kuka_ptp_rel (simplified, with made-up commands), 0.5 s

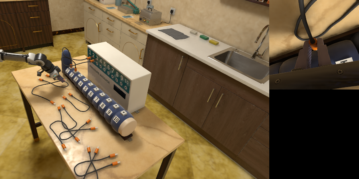R joints -90 79 102 119 -57 -57 -26, 716 191 846, 53 -3 -85, 17 98 7, 14. Torso joints 671. Base. Camera 281 -960 1687, 58 56 -59, 75 -64 13

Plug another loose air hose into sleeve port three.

PTP_REL {A1 11.68, A2 18.19, A3 1.00, A4 11.58, A5 3.98, A6 -17.04, A7 6.58}
GRIP(0.3)
SET_torso({t1 -0.9})
